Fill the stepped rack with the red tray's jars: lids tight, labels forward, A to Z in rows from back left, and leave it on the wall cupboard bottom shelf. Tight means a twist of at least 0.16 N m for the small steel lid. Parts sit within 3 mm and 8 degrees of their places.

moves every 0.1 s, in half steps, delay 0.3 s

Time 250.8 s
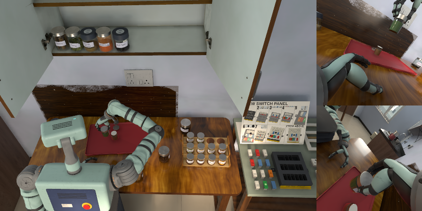C547 R406832516500600500400500495040t513511605i518564606m504564606e489806483 L385882483592534521522500402066t513500604i518422605m504421605e330867380

R629500498498550499500
R629498498499550497500
R627498498501550498500
R627498498501550498500e531442405
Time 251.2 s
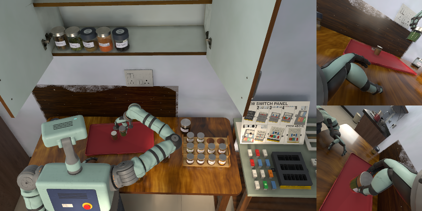C547 R435832515499600500406499534040t513511605i518564606m504564606e512801463 L385882483592534521522500402066t513500604i518422605m504421605e330867380

R627496498499550497500e517436415
R625496497498550499500
R627498498500550500500
R627496498501550498500
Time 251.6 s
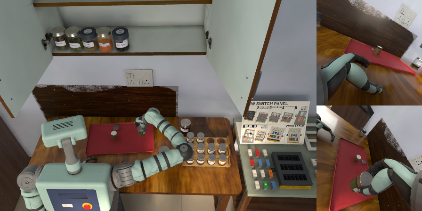C547 R464832515499600500426499567040t513511605i518564606m504564606e522790440 L385882483592534521522500403066t513500604i518422605m504421605e330867380

R628496496499550497500
R628496496499550497500
R625496497501550498500
R627496498501550498500
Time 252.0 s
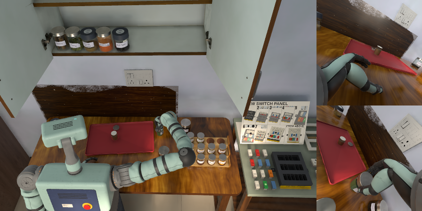C547 R489832515499600500453499588040t513511605i518564606m504564606e522777425 L385882483592534521522500403066t513500604i518422605m504421605e330867380

R627496498499552497500
R625498497499552497500
R625498497501550498500
R627498498501550498500
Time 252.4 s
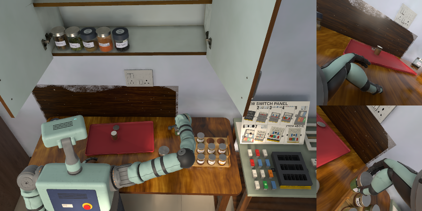C547 R518832515499600500490500599040t513511605i518564606m504564606e521772421 L385882483592534521522500403066t513500604i518422605m504421605e330867380

R627498498499552497500
R626498500499552497500
R625498499501550498500
R618502499501548496500
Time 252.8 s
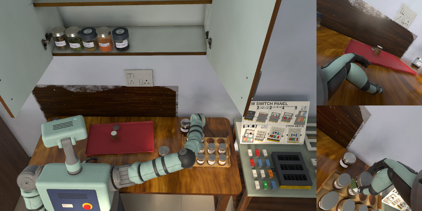C547 R551832515499600500533500594040t513511605i518564606m503564606e522777424 L385882483592534521522500403066t513500604i518422605m504421605e330867380

R608508500499544496500
R570522500499532497500
R533536502499520497500
R512524502
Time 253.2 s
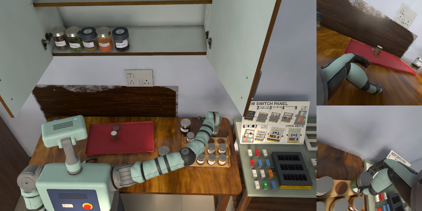C547 R579832515499600501566500575040t513511605i518564606m503564606e523790436 L385882483592534521522500403066t513500604i518422605m504421605e330867380

R497506501499502497500
hold
hold
hold
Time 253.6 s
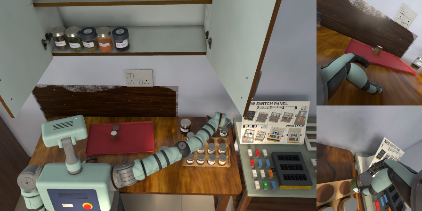C547 R591838515499600501578500563040t513511605i518564606m503564606e519797450 L385882483592534521522500403066t513500604i518422605m504421605e330867380

hold
R496496499
hold
hold
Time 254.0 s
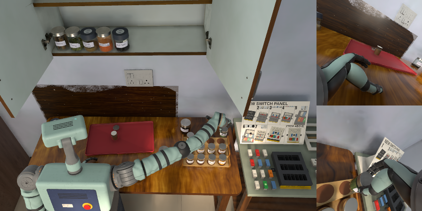C547 R591838515500600500578500563040t513511605i518564606m503564606e519797450 L385882483592534521522500403066t513500604i518422605m504421605e330867380

R496512499
R496532501
R496550501
R496560501
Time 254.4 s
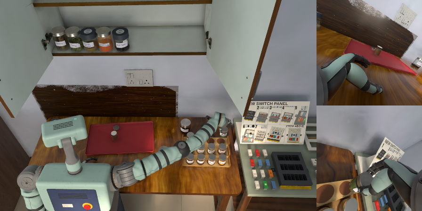C547 R591839515500600500578500563040t513511605i518564606m503564606e519797450 L385882483592534521522500403066t513500604i518422605m504421605e330867380

R496552499
R495536496t500510499i499494499m501496499
R495524496t500503500i500498500m500499500
R495516496t500499500i500501500m500501500
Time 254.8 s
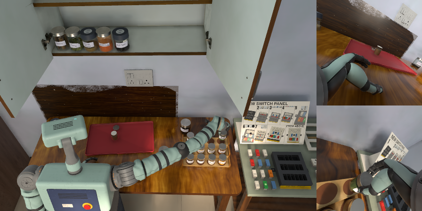C547 R591850516500600500578500563040t513511605i518564606m503564606e518803452 L385882483592534521522500403066t513500604i518422605m504421605e330867380

R495506496t500499500i500501500m500501500
Rt500499500i500502500m500502500
Rt500498500i500502500m500503500
Rt500495500i500507500m500507500
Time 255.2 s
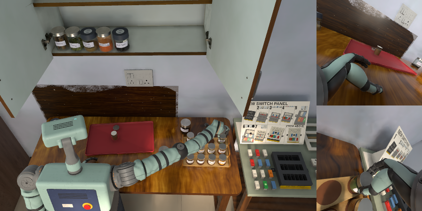C547 R590857516500600500578500563043t513510605i518565606m504565606e517807454 L385882483592534521522500403066t513500604i518422605m504421605e330867380

Rt500493500i500509500m500508500
Rt499496500
Ri500503500
hold
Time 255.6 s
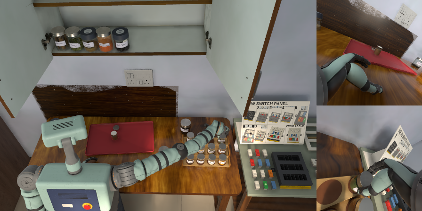C547 R590858516500600500578500563047t513508605i518567606m504568606e517807454 L385882483592534521522500403066t513500604i518422605m504421605e330867380

Rt500501500
hold
R494482498500498500500
R489460501500492500500
R465448505501478498500e529466444
R424452515501458498500e535454419
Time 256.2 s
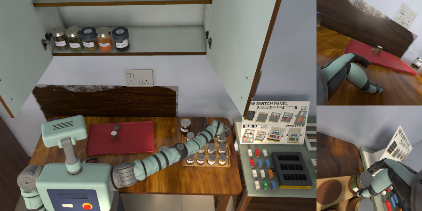C547 R590858516500600500578500563059t513504605i518575606m504575606e517807454 L385882483592534521522500403066t513500604i518422605m504421605e330867380

R388468520499440502500
R374484526499428502500
R368494530501424503500
R367498532501422504500
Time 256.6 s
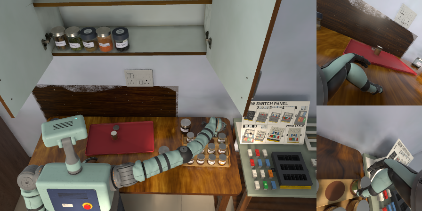C547 R582849518501600500565499576058t513504605i518575606m504575606e522799442 L385882483592534521522500403066t513500604i518422605m504421605e330867380

R368498530499422504500
R366496530499422502500
R368494530501422503500
R368496530501422504500e487532546
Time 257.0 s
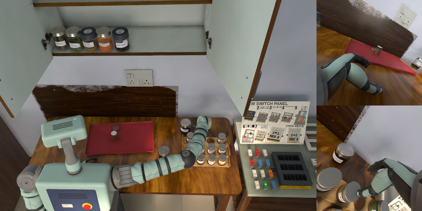C547 R554848525501600500515500599058t513504605i518575606m504575606e524796434 L385882483592534521522500403066t513500604i518422605m504421605e330867380

R366496530499422502500
R365496531499424502500
R367496532501432503500 L498496499
R367496532501448503500
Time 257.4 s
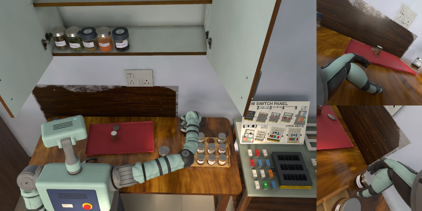C547 R526848531501600500457500590058t513504605i518575606m504575606e523801440 L385882483592534521522500403066t513500604i518422605m504421605e330867380

R368494530499468502500
R369494528500486500500
R369496528500496500500
R370496529
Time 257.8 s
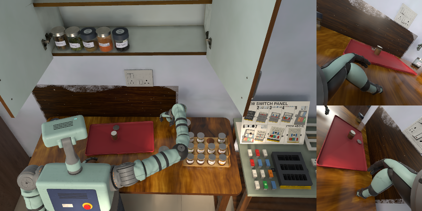C547 R496848539500600500419500559058t513504605i518575606m504575606e516808455 L385882483592534521522500403066t513500604i518422605m504421605e331867380

R370496531
R370496531
R370496531e437502557
R369496528
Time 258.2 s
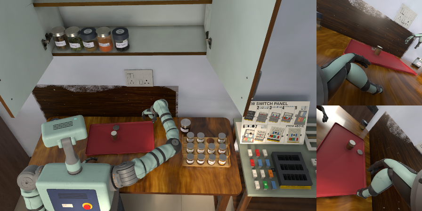C547 R468848546501600499415501553058t513504605i518575606m504575606e508811466 L385882483592534521522500403066t513500604i518422605m504421605e331867380

R370496529
R370498531
R382516526
R403546521
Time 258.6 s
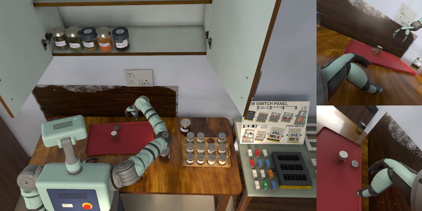C547 R442847552501600499415501553058t513504605i518575606m504575606e494812479 L385882483592534521522500403066t513500604i518422605m504421605e331867380

R436562515
R473562506
R496546499
R503518497
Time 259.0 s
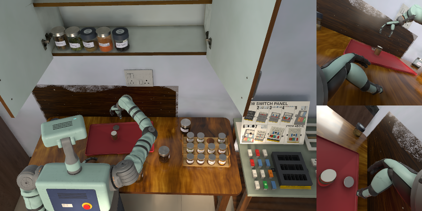C547 R415851558500600499415501553058t513504605i518575606m504575606e474814489 L385882483592534521522500403066t513500604i518422605m504421605e331867380

R503502499
hold
hold
Re501486503
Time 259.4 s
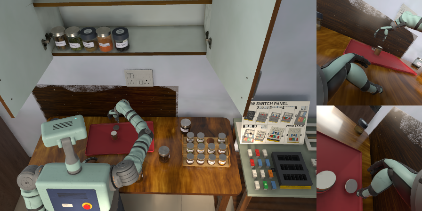C547 R409862560500600500415500553058t513504605i518575606m504575606e470819489 L385882483592534521522500403066t513500604i518422605m504421605e331867380

Re506464506
Re508450509
Re503448509
R499496497e497450509
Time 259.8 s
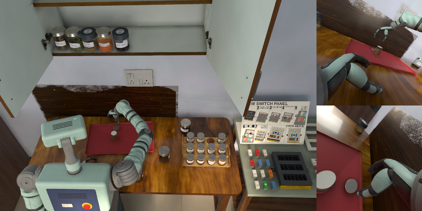C547 R409863560500600500415500553058t513504605i518575606m504575606e470818489 L385882483592534521522500403066t513500604i518422605m504421605e331867380

Re493450508
Re489452507
Re485456506
hold
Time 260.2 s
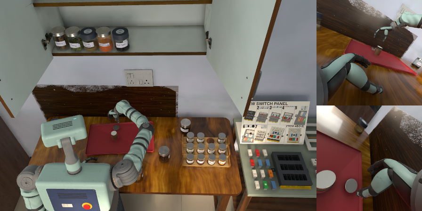C547 R409863560500600500415500553058t513504605i518575606m504575606e472807491 L385882483592534521522500403066t513500604i518422605m504421605e330867380

R501496498
hold
hold
R499498496
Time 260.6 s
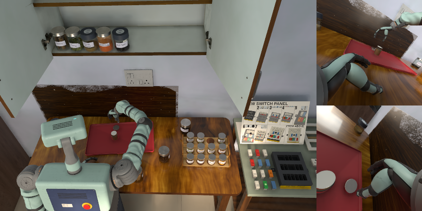C547 R409862560500600500416500554058t513504605i518575606m504575606e470798492 L385882483592534521522500403066t513500604i518422605m504421605e330867380

R497512495e493506502
R497530495502498501500e491518501
R499550496
R499566496t500501500m500497500
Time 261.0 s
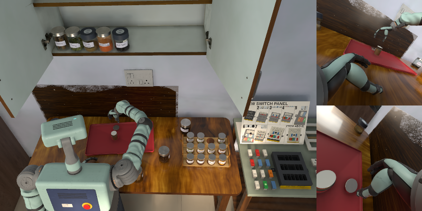C547 R409863560500600500415500553058t513504605i518575606m504575606e470798492 L385882483592534521522500403066t513500604i518422605m504421605e330867380

R499564497t500504500i500497500m500495500
R501552498
R501540498t500504500m500495500
R499528497t500504500i500497500m500495500
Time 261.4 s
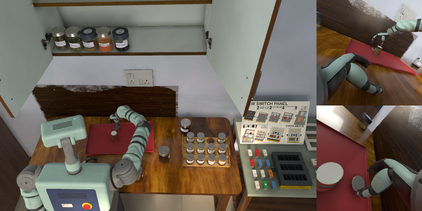C547 R409876559500600500415500553057t513504605i518575606m504573606e468805492 L385882483592534521522500403066t513500604i518422605m504421605e330867380

R499512497m500494500
Rt500504500i500497500m500494500
Rt500504500i500497500m500499500
Rt500499499i500496499m500500499
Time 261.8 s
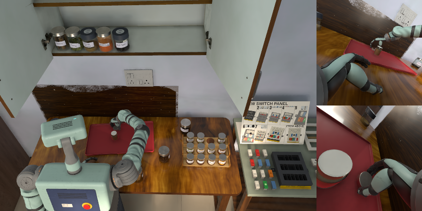C547 R409884559500600500415500553047t513509605i518571606m504567606e465812491 L385882483592534521522500403066t513500604i518422605m504421605e330867380

Rt500499500i500496500
Ri500495500
Ri500495500
Ri500494500
Rt500509499i500496499m500498499
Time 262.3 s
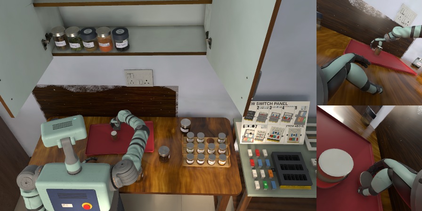C547 R409885559500600500415500553045t513509604i518566605m504566605e465813491 L385882483592534521522500403066t513500604i518422605m504421605e330867380

Rt501518498i500492498m500495499
R501488496t502525496i500488497m500493499
R501470496t502522496i499486497
R499444497500498500500t501523495i499484496m500491498e509462505
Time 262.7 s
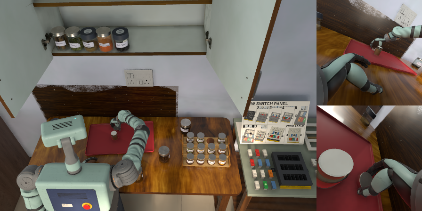C547 R409885559500600500415500553043t513508605i518563606m504565605e465813491 L385882483592534521522500403066t513500604i518422605m504421605e330867380

R499416497500494500500e513446504
R499410483500474500500e519460500
R500422462498444499500e516486497
R502442444498424499500e509502497
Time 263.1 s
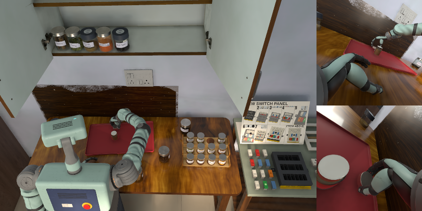C547 R409881559500600500415500553040t513512605i518563605m504564605e467808492 L385882483592534521522500403066t513500604i518422605m504421605e330867380

R502466429500418500500e509520497
R501482427498424499500e506524496
R501488433498436499500
R499490451497456501500
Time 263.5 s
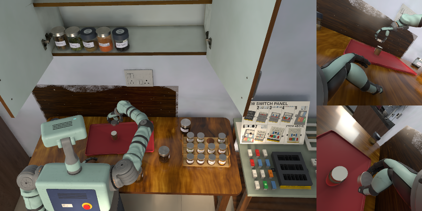C547 R409862552500600501402500518040t513511604i518563605m503564605e472802491 L385882483592534521522500403066t513500604i518422605m504421605e330867380

R499494477497480501500
R500498494498494499500
hold
hold
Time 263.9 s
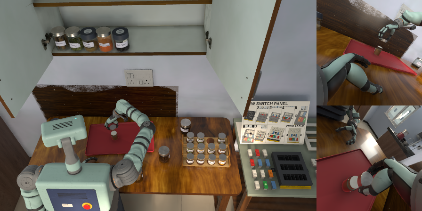C547 R409859539500600501404500471040t513511604i518563605m503564605e474805490 L385882483592534521522500403066t513500604i518422605m504421605e331867380

hold
R499496496
R497496495
hold
hold
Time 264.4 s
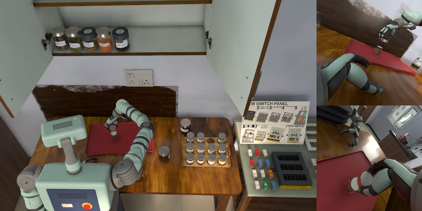C547 R409860538500600500405500469040t513511604i518563605m503564605e473805490 L385882483592534521522500403066t513500604i518422605m504421605e331867380

hold
R501518496500504500500
R502540494500508500500
R499546496500508500500
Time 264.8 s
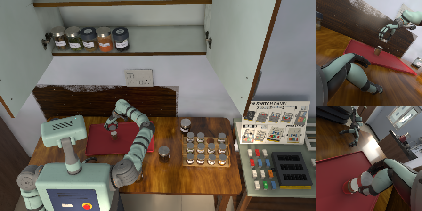C547 R409859538500600500405500469040t513511604i518563605m503564605e473805490 L385882483592534521522500403066t513500604i518422605m504421605e331867380

R499544497
R501534498502502501500
R501522498502506501500
R499510497500524500500
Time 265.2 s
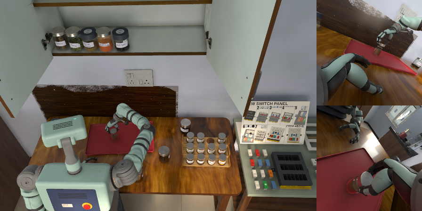C547 R409868538500600500404500473040t513511604i518563605m503564605e474809490 L385882483592534521522500403066t513500604i518422605m504421605e331867380

R499504497501548498500
R500504500501570498500
R500504500500584500500
R500504500500584500500e522440497
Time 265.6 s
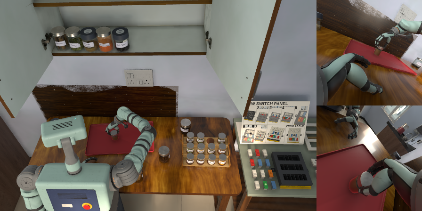C547 R409872538500600500401500487040t512511604i518562605m503563605e475812489 L385882483592534521522500403066t513500604i518422605m504421605e331867380

R503504499500578500500t503523495i499486497
R501504496499576502500e497458503
R499504496497576501500e500504500
R501504498500578500500
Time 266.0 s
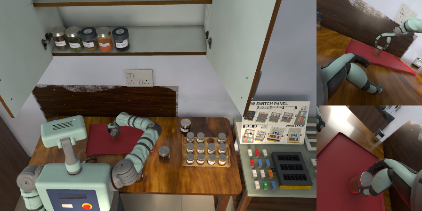C547 R409872538501600500411501546040t512511604i518562605m503563604e483803487 L385882483592534521522500403066t513500604i518422605m504421605e330867380

R501504503503586499500
R499504502500592500500
R499504502500592500500e449514521
R500504500501594498500
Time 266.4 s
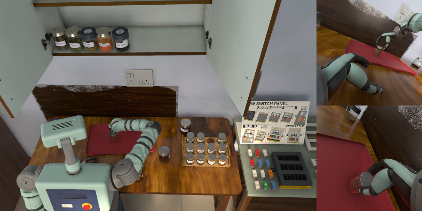C547 R409873538500600499444500583040t512511604i517562605m503563604e482800487 L385882483592534521522500403066t513500604i518422605m504421605e330867380

R502502501501594498500
R502502501501594498500e420500518
R501504498501594498500
R501504496501584498500e418486511
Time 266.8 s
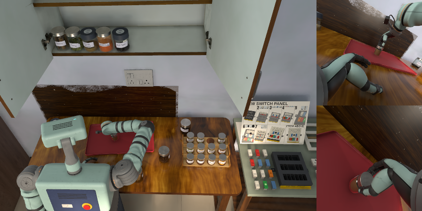C547 R409873539499600500520500598040t513511604i517562605m503563604e473803491 L385882483592534521522500403066t513500604i518422605m504421605e331867380

R501502498501550498500
hold
hold
R501498498
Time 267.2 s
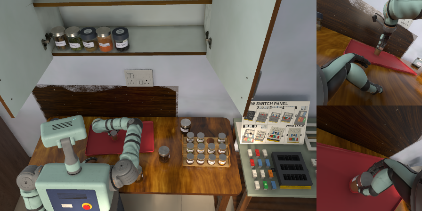C547 R409873539499600500572500570039t513511604i517562605m503563604e456801494 L385882483592534521522500403066t513500604i518422605m504421605e330867380

R501484498500498500500t503527494i500483496m501491498
R501464498500488500500t503528494m501490498
R501442498500462500500t502524496i499485497m500491498
R501430496500438500500t502526494i499484496
